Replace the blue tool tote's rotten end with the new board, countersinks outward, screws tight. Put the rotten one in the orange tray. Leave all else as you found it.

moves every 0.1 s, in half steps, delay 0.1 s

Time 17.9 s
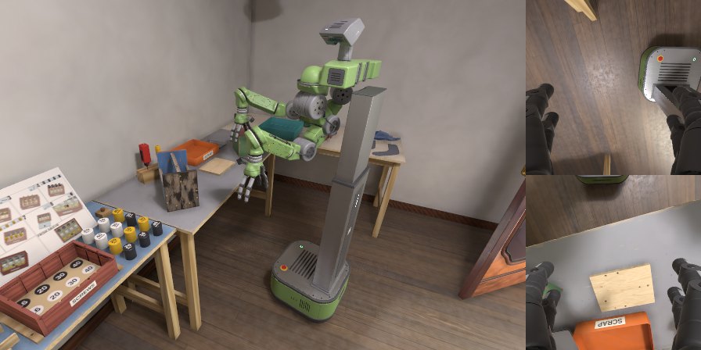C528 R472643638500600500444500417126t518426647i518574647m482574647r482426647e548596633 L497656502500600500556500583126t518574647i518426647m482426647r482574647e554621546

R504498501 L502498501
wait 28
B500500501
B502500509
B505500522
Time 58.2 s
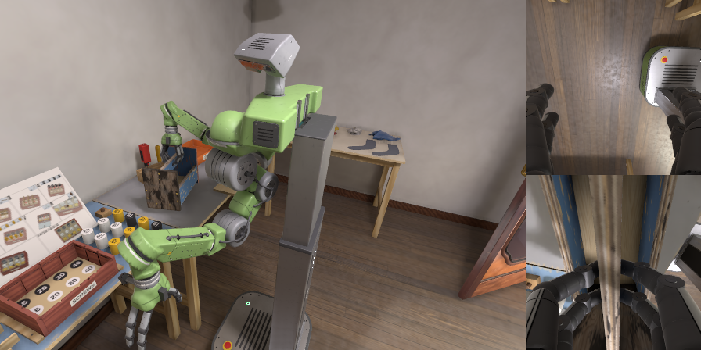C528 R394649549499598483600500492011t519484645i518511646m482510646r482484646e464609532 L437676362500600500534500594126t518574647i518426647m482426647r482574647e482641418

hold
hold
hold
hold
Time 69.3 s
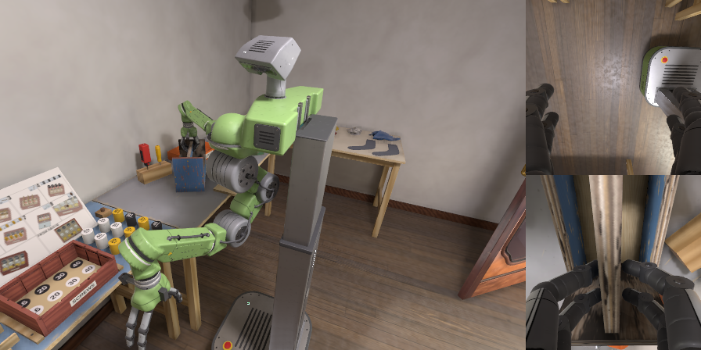C528 R397661625497598517401500483020t519482646i518517646m482517646r482481647e456609564 L438676362500600500534500594126t518574647i518426647m482426647r482574647e482641418

Ri500496500m500496500
Ri500496500m500496500
Ri500496500m500496500
Ri500496500m500496500
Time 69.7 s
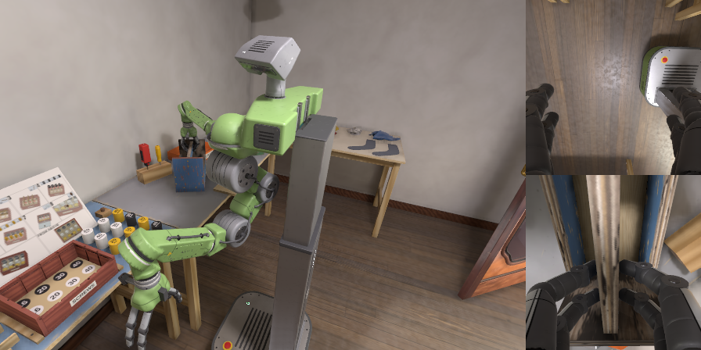C528 R396661625497598517402500483018t519479646i518513646m482513646r482479647e456609564 L438676362500600500534500594126t518574647i518426647m482426647r482574647e482641418

Ri500501500m500496500
Rt500509498i500488495m500488495r500514496
Rt500524489i500467480m500468480r500535482
Rt500536478i500454462m500454461r500549465
Rt500537476i500452458m500452457r500550461
Rm500453458r500549462
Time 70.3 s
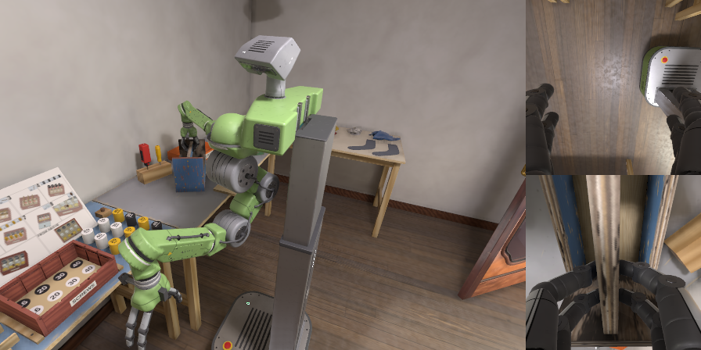C528 R396661625497598517402500483011t519483645i518510645m482509645r482482646e456609564 L438676362500600500534500594126t518574647i518426647m482426647r482574647e482641418

Rt499535478m500453459r500549463
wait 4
R503492497
hold
hold
hold
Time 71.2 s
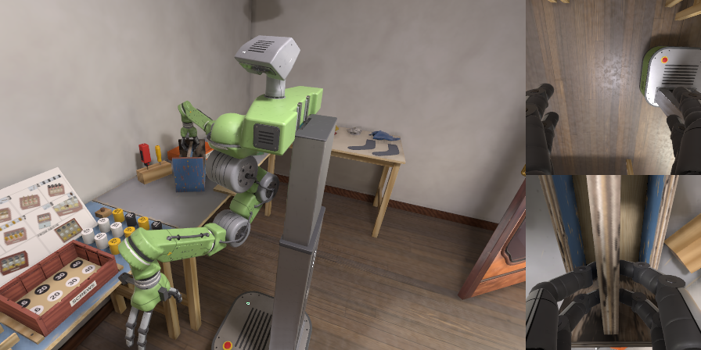C528 R396661625497598517401500483011t518483645i518510645m482509645r482483645e456609564 L438676362500600500534500594126t518574647i518426647m482426647r482574647e482641418

hold
R505480485508500501500
R507466468516500503500
R510450448526500505500
R513434433532500505500
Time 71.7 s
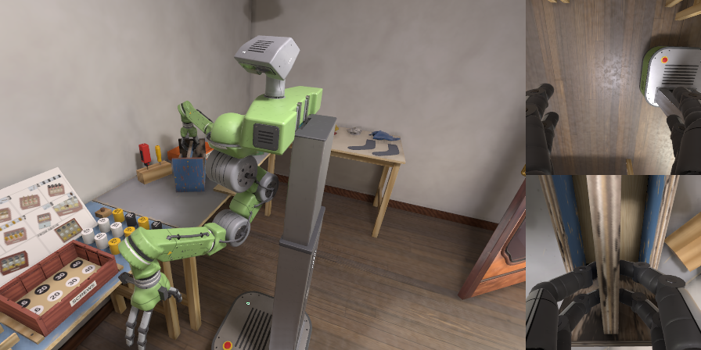C528 R397659623496597522401500483011t518483645i518510645m482509645r482483645e458615561 L437676363500600500534500594126t518574647i518426647m482426647r482574647e482641418

R513434422534500506500
R513440420536500506500
R513448420537500504500
R514454418535500504500
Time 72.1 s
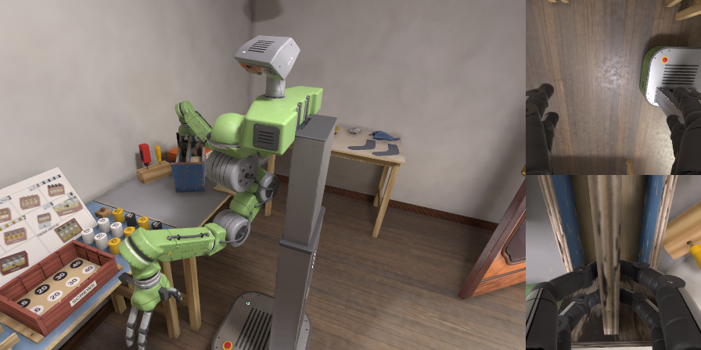C528 R399648610492589544401499483011t518483645i518510645m482510645r482483645e463628546 L438676362500600500534500594126t518574647i518426647m482426647r482574647e482641418

R515460416535500504500
R516466412536500506500
R517472410536500506500
R517478409535502504500
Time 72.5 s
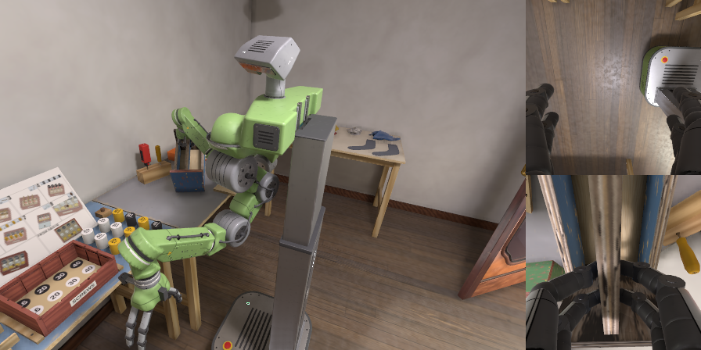C528 R401641596489577563402500483011t518483645i518510645m482510645r482483645e469638530 L438676362500600500534500594126t518574647i518426647m482426647r482574647e482641418

R519484411535502504500e540534436
R519490411534500506500e548532443
R519496411534500506500e548534449
R519500411534502506500
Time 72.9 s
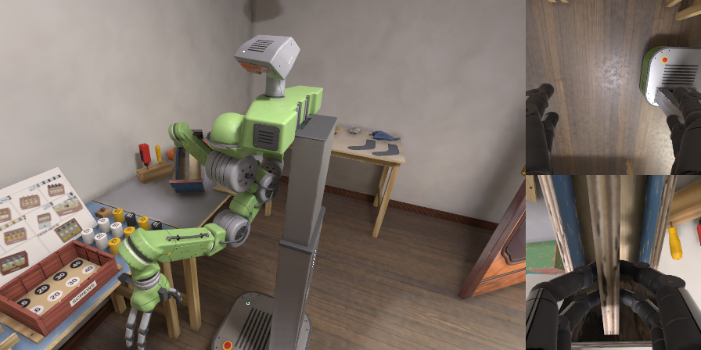C528 R405637576485555582402500482011t518483645i518510645m482510645r482483645e478646517 L437676362500600500534500594126t518574647i518426647m482426647r482574647e482641418

R518508413534502506500
R517514417536502506500
R517520417536500506500
R518524419534500506500
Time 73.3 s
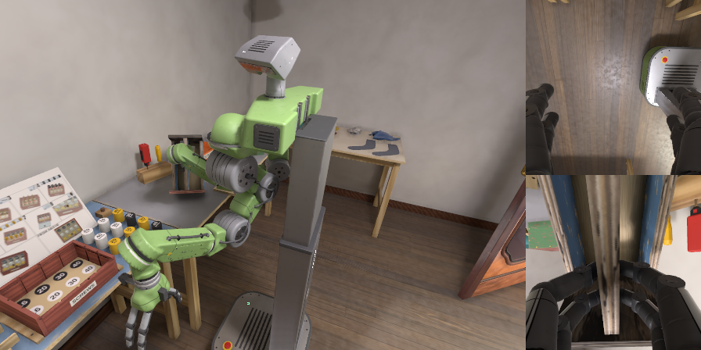C528 R408638560484535592402500483011t518483645i518510645m482510645r482483645e487653508 L438676362500600500534500594126t518574647i518426647m482426647r482574647e482641418

R516530423534502506500
R515534427534502506500
R514538429534502506500
R512538436532500505500
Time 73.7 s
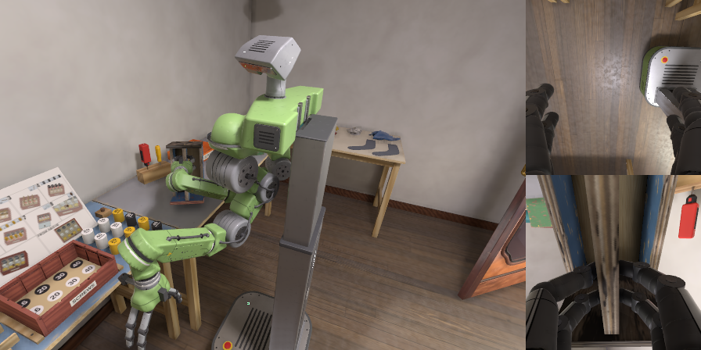C528 R411644541483507598402500483011t518483645i518510645m482510645r482483645e493658504 L438676362500600500534500594126t518574647i518426647m482426647r482574647e482641418

R510532448528500506500
R509526463522502504500
R507516475514502503500
R505510485508500501500
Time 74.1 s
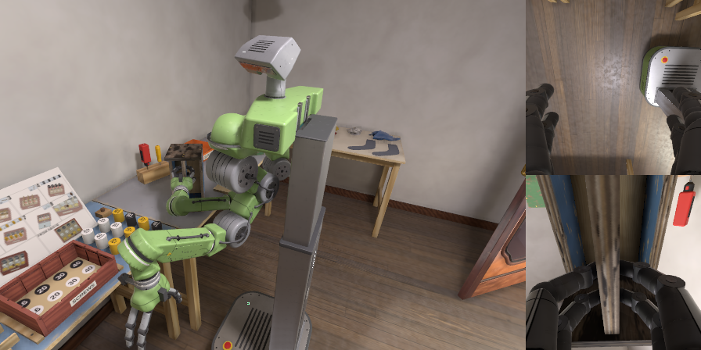C528 R413651530483487598402500483011t518483645i518510645m482510645r482483645e494661501 L437676362500600500534500594126t518574647i518426647m482426647r482574647e482641418

R505502493506500502500
hold
hold
hold
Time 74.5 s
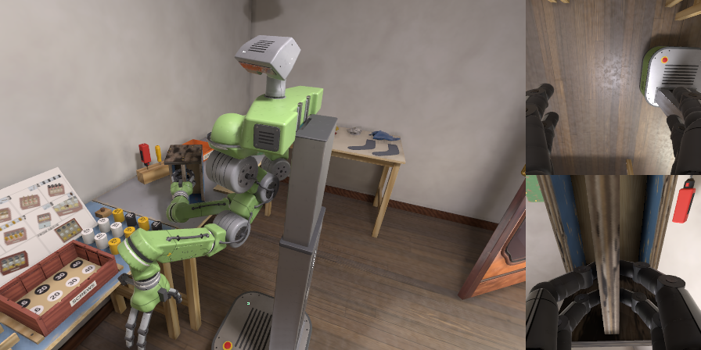C528 R413653527483483597402500483011t518483645i518510645m482510645r482483645e493661500 L438676362500600500534500594126t518574647i518426647m482426647r482574647e482641418

Rt501529483i499459469m499459469r499542473
R503498499t500512495i500482491m500482491r500518493
Rt500499500i500500501m500500501r500500501
R504498499t499499500i500501500m500501500r500499500
R504498499500500500500t500499500i500501500m500501500
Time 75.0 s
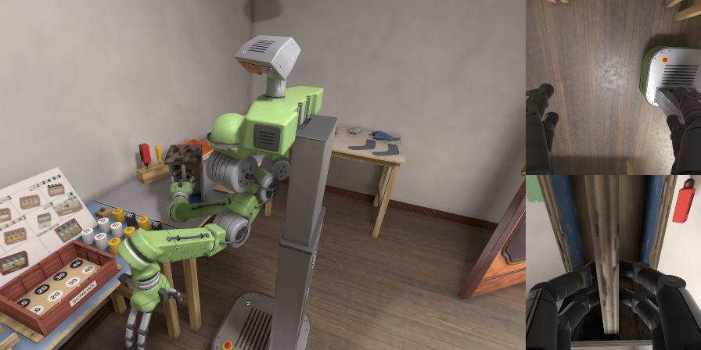C528 R413653527483483597402500483013t519481645i518511646m482511646r482482646e493661500 L438676362500600500534500594126t518574647i518426647m482426647r482574647e482641418

R503502497t500499500i500501499m500501499r500499499
R506504483t500495500i500505499m500505499r500496499
R509508463t500487501i500518500m500518500r500488500
R512512441t500486501i500520501m500520501r500486501
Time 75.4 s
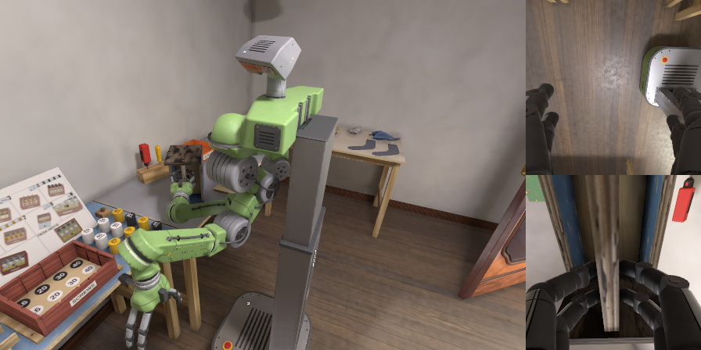C528 R414653526483483597402500483019t518479645i518514645m482514646r482479646e493661500 L438676362500600500534500594126t518574647i518426647m482426647r482574647e482641418

R515514427t500492501i500515501m500514501r500491501
R515510433t500498500
R511508451i500502500m500502500
R506504477
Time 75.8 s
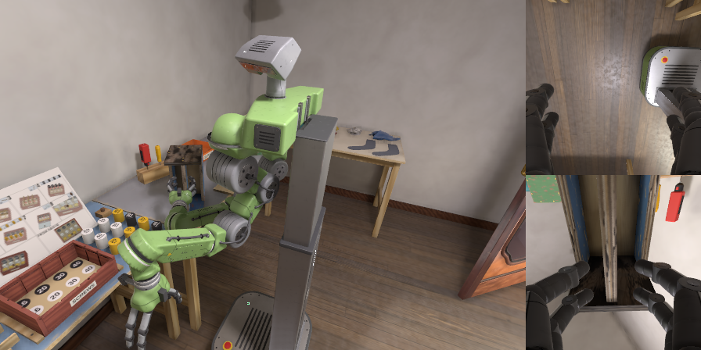C528 R416656512483482597402500482050t518466647i518532646m482532647r482467646e491660494 L438676362500600500534500594126t518574647i518426647m482426647r482574647e482641418

R504500495m500501500
hold
hold
hold
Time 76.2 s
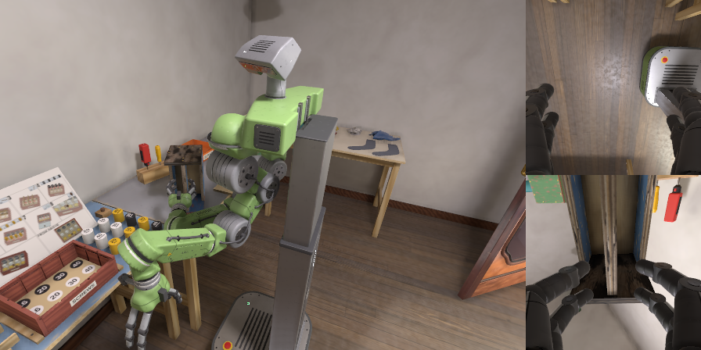C528 R417656509483483597402500483050t518467646i518533646m482533647r482467646e490659492 L438676362500600500534500594126t518574647i518426647m482426647r482574647e482641418

hold
R501500503
R502502505
R503502503
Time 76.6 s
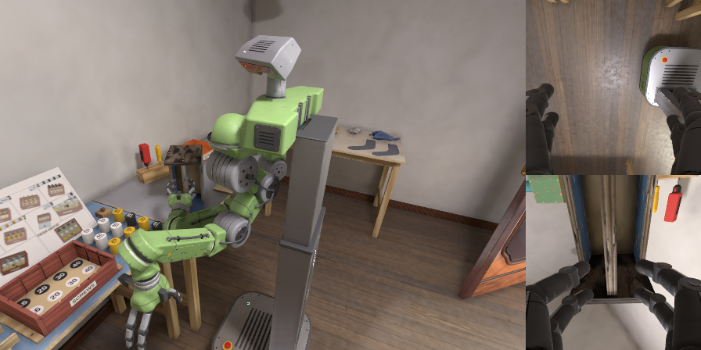C528 R416657509483483597402500483050t518467646i518533646m482533647r482467646e490659492 L438676362500600500534500594126t518574647i518426647m482426647r482574647e482641418

hold
hold
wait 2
R494480494497500497500t500499500i500502500m500502500r500498500
R482458485496498492500t500495500i500505500m500505500r500495500
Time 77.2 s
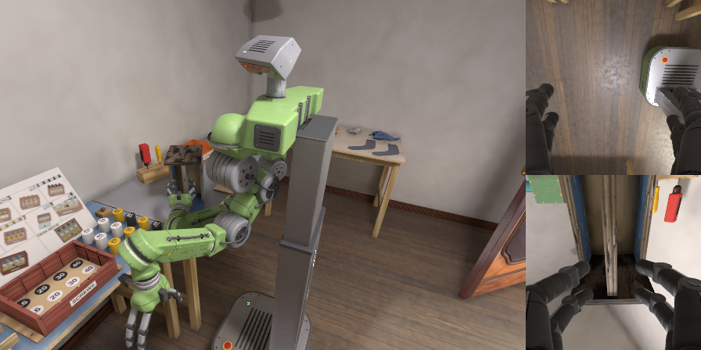C528 R417657509483483597402500483050t518467646i518533646m482533647r482467646e490660492 L438676362500600500534500594126t518574647i518426647m482426647r482574647e482641418

R467434478492496487500i500505500r500495500
R456418474490494481500
R447408481486494478500
R441412494483494475500
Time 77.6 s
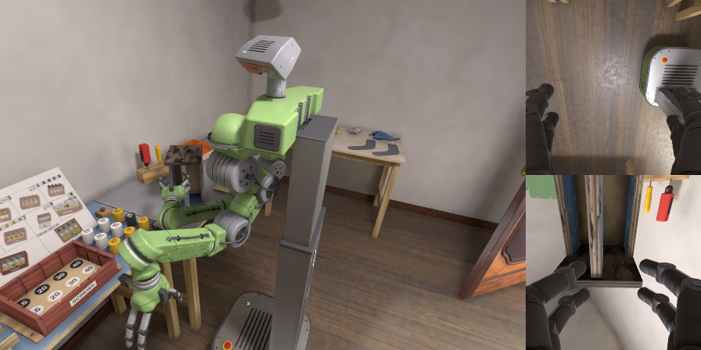C528 R410645504480489597402508480059t518462646i518537646m482537647r482463646e485655489 L438676362500600500534500594126t518574647i518426647m482426647r482574647e482641418

R433418508481494476500
R429422522479492476500
R425432537475492474500
R425442552473492476500
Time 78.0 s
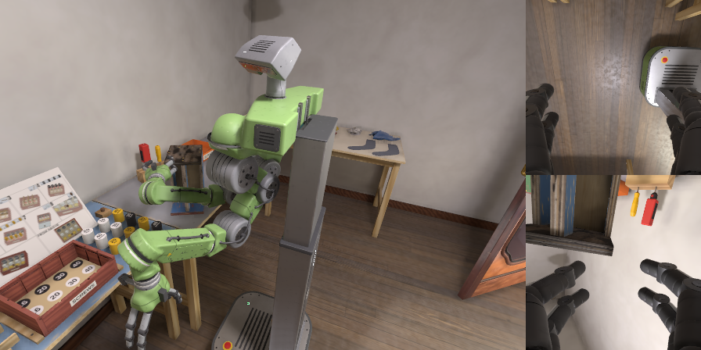C528 R395628505476506597406522475060t518462646i518538646m482537647r482462646e474645484 L438676362500600500534500594126t518574647i518426647m482426647r482574647e482641418

R426452565471492479500
R429462575470492483500
R435472583469492485500
R441480589469494487500
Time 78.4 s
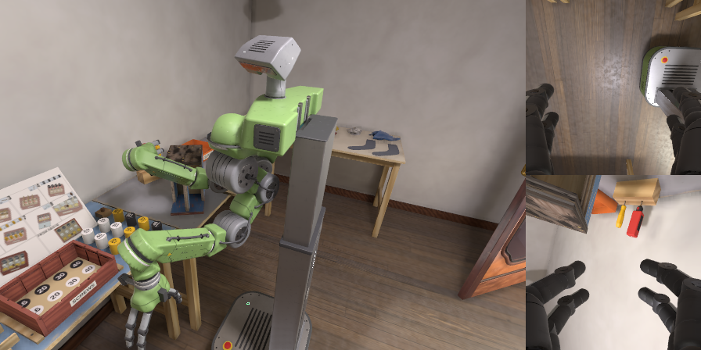C528 R379618517474529592411531465060t518462646i518538646m482538647r482462646e460632487 L438676362500600500534500594126t518574647i518426647m482426647r482574647e482641418

R449486597468494489500
R456492601465496490500
R463500606464498494500
R470504604464498494500
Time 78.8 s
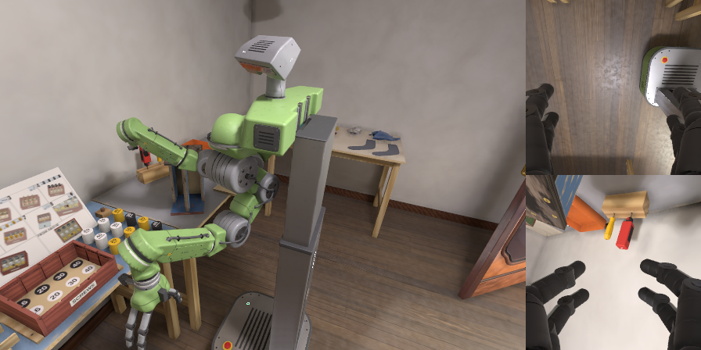C528 R367616536475551582415530456060t518462646i518538646m482538647r482462646e449621498 L438676362500600500534500594126t518574647i518426647m482426647r482574647e482641418

R478506586470498496500
R488504564477500498500
R496504535
hold
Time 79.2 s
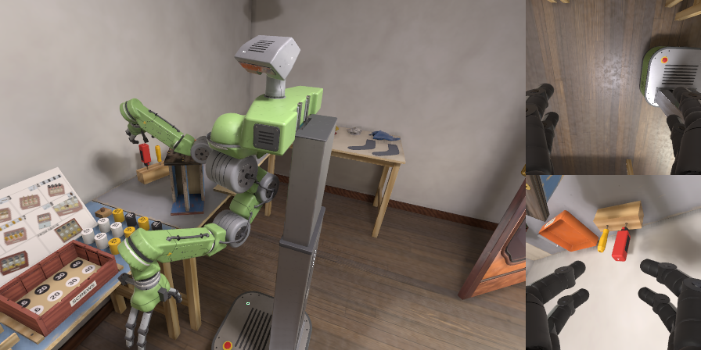C528 R362617553478568570416523450060t518462646i518538646m482537647r482462646e443613511 L438676362500600500534500594126t518574647i518426647m482426647r482574647e482641418

R504500501
hold
hold
hold
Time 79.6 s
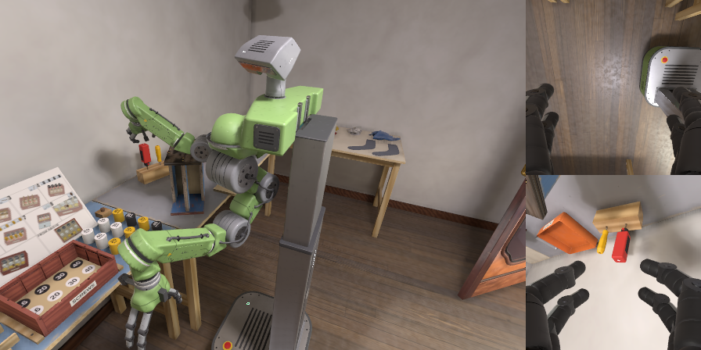C528 R361617555477569569416522450060t518462646i518538646m482537647r482462646e443612512 L438676362500600500534500594126t518574647i518426647m482426647r482574647e482641418

R503500503
R503500503
hold
R504500501
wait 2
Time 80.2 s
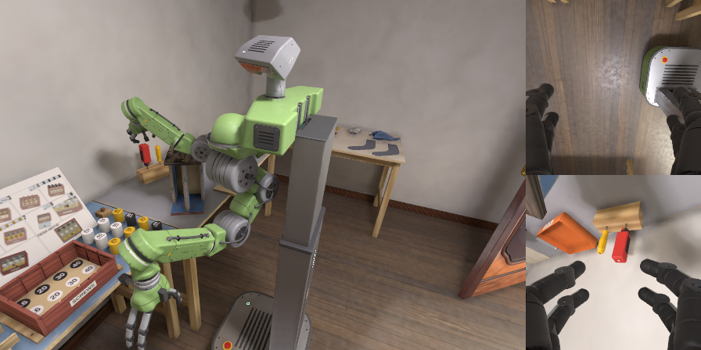C528 R361618555477569569416522450060t518462646i518538646m482538647r482462646e443613512 L438676362500600500534500594126t518574647i518426647m482426647r482574647e482641418

B500499501
B500494504
B500485510
R504498506498500499500 B499475517
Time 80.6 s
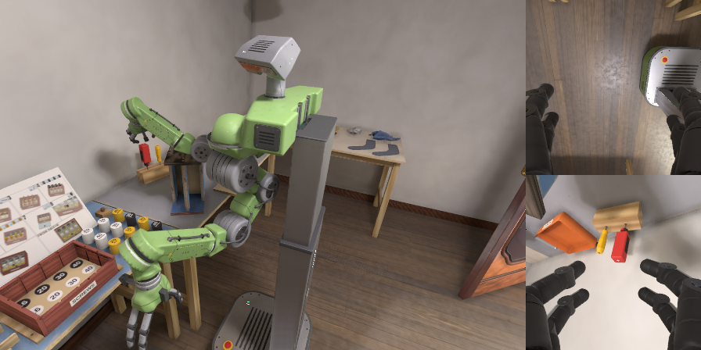C528 R361618555477569569417523449060t518462646i518538646m482538647r482462646e443613512 L439676362500600500534499594126t518574647i518426647m482426647r482574647e483641419

B499465524
B499457529
B500449534
B500443539
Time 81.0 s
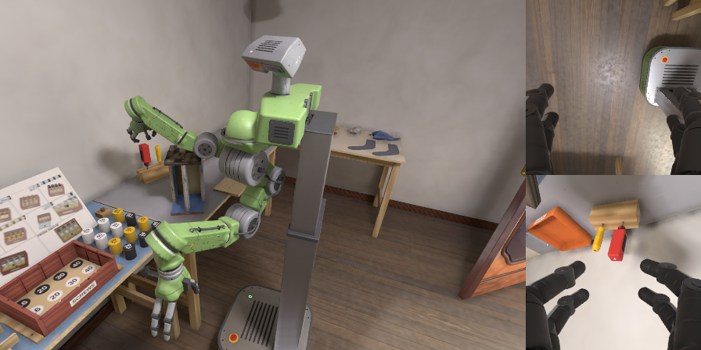C528 R360618558472570566421522443060t518462646i518538646m482538647r482462646e444612521 L452676372500600500527500596126t518574647i518426647m482426647r482574647e490641429

R501500498 B501437543
B501433546
B501431548
B500429549
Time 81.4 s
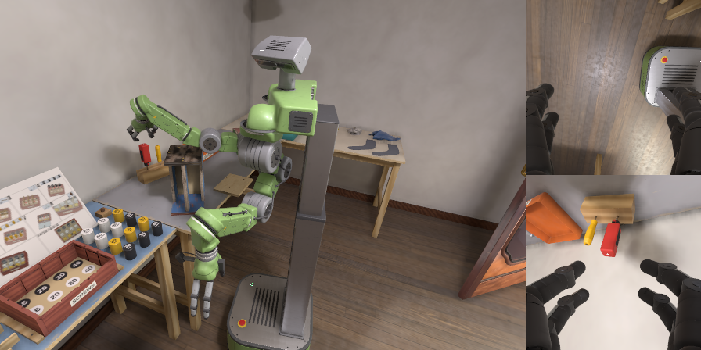C528 R357618562464570562429523434060t518462646i518538646m482538647r482462646e445612535 L471676389500600500514500599126t518574647i518426647m482426647r482574647e502641450

B500429549
B500430548
B501433546
B500437543
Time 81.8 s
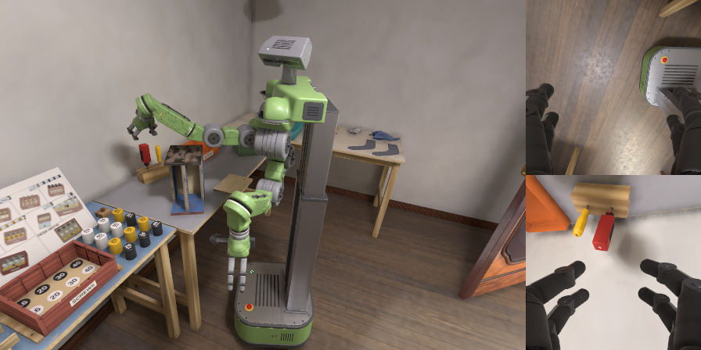C528 R353618567456570556439522424060t518462646i518538646m482538647r482462646e444612552 L491676411500600500500500600126t518574647i518426647m482426647r482574647e513641476

B500442540
B500449535
B500457530
B500465524
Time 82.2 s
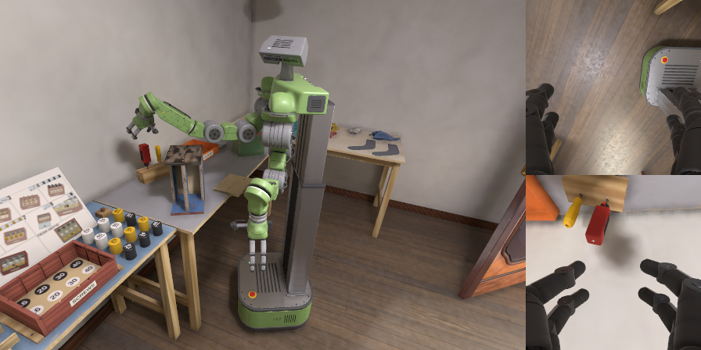C528 R350618570450570551448522418060t518462646i518538646m482538647r482462646e442612566 L504676431500600500489500599126t518574647i518426647m482426647r482574647e519641498

B500474518
B500484511
B499493505
hold
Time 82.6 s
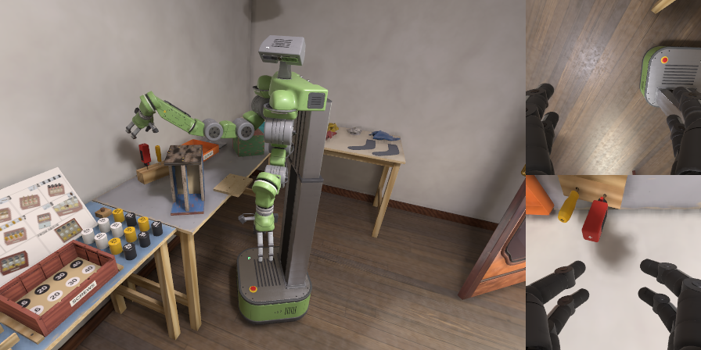C528 R348618571447570548452522415060t518462646i518538646m482537647r482462646e440612572 L508675440500600500484500599126t518574647i518426647m482426647r482574647e520641509

hold
hold
hold
hold
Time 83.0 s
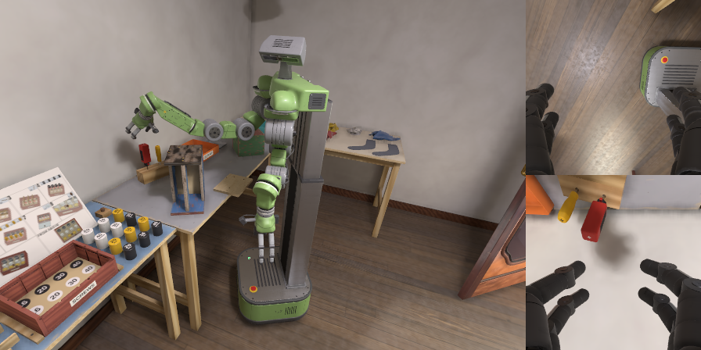C528 R348618570447570549452523415060t518462646i518538646m482538647r482462646e440612572 L509676438500600500484500599126t518574647i518426647m482426647r482574647e521641510

hold
R498508516495502496500
R492516529488504492500
R484528545481506489500
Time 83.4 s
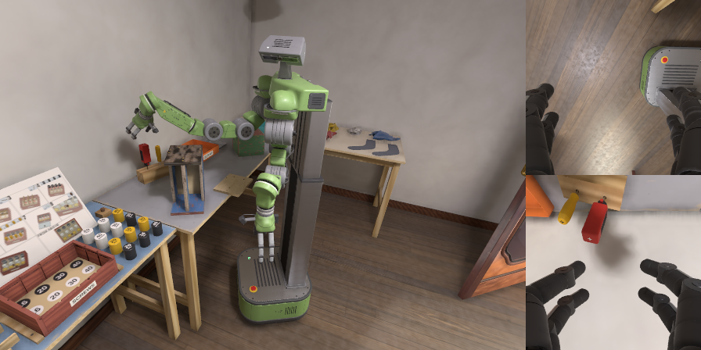C528 R348619572449572548451522415060t518462646i518538646m482538647r482462646e440612573 L509676439500600500484500599126t518574647i518426647m482426647r482574647e521641510

R479538560476508485500
R478544569474510482500
R476542568472510482500
R477542566472510484500
